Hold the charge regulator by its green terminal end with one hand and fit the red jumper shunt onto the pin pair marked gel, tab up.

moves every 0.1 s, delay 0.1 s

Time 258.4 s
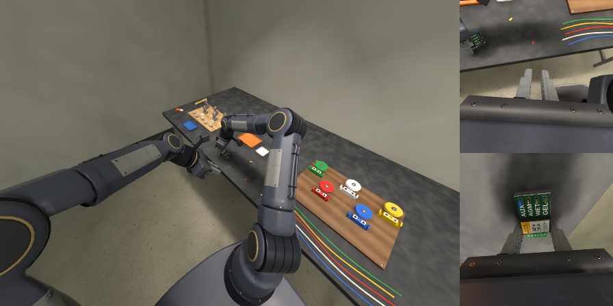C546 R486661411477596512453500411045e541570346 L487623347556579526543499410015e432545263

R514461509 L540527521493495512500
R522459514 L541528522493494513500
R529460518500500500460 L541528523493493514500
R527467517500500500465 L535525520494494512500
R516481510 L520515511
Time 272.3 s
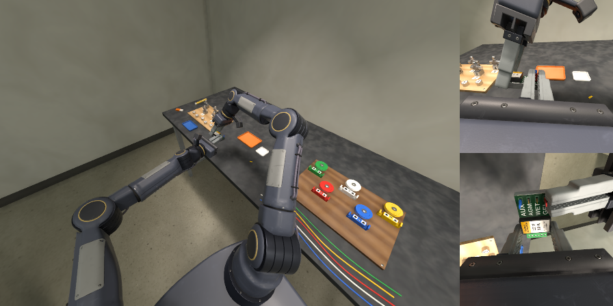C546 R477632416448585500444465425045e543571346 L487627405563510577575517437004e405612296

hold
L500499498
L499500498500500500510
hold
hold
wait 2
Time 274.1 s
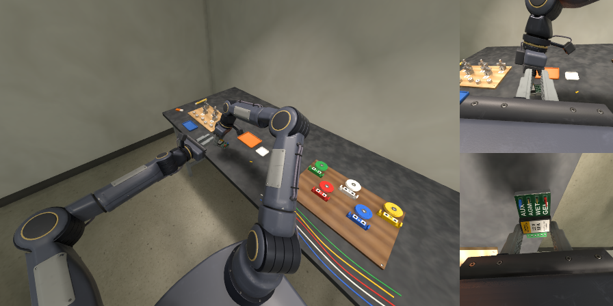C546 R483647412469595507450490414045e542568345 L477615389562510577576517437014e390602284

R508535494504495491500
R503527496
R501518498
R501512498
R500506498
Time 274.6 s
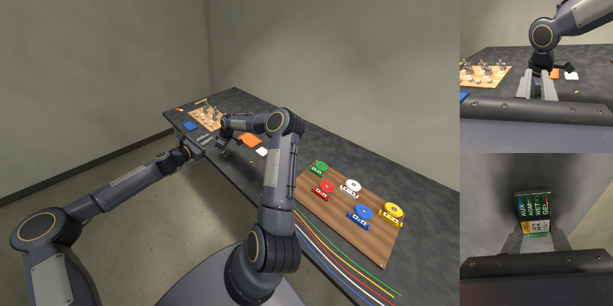C546 R486662411478597510454499411045e539570347 L476614389563510577575517437014e389601284

R500503498
R499500499
hold
hold
R500500499500500500520
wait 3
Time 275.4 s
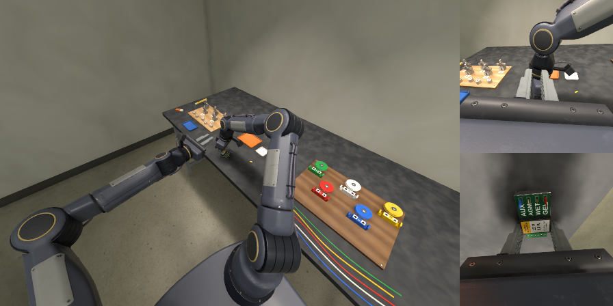C546 R486663411478597511454499411045e539571347 L476614389563510577575517437014e389601284

hold
hold
R500496499
R501490498
R502479497
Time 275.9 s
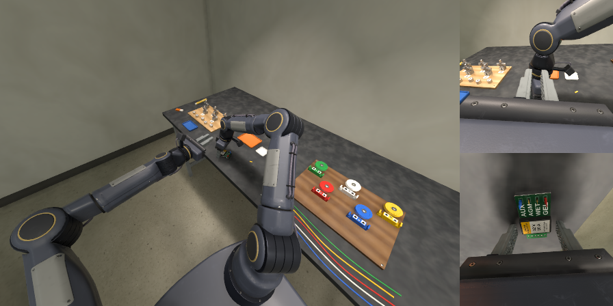C546 R486663411478597510454499411065e539571347 L476614389563510577575517437014e389601284

R504467496
R505458496
R507453495
R506458495
R505467497
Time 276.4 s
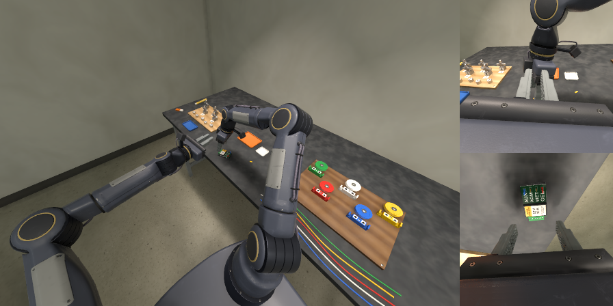C546 R488647409478597510454499411065e541563341 L476614389563510577575517437014e389601284

R502481498
R501491499
hold
hold
hold
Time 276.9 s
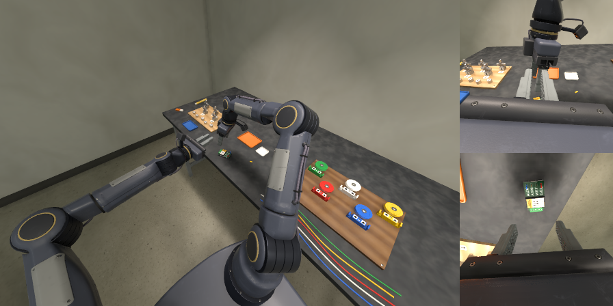C546 R489638409478597510454499411065e542560338 L476614389563510577575517437014e389601284

hold
hold
hold
hold
hold
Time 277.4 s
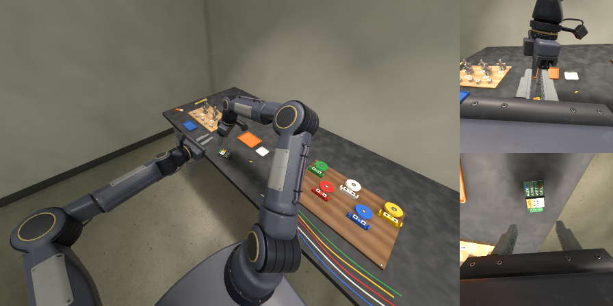C546 R489638409478597510454499411065e542560338 L476614389563510577575517437014e389601284

hold
hold
hold
hold
hold
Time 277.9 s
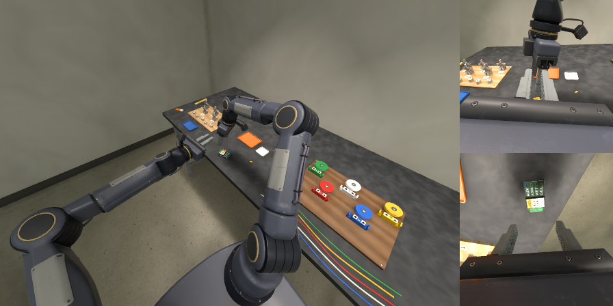C546 R489638409478597510454499411065e542560338 L476614389563510577575517437014e389601284

done
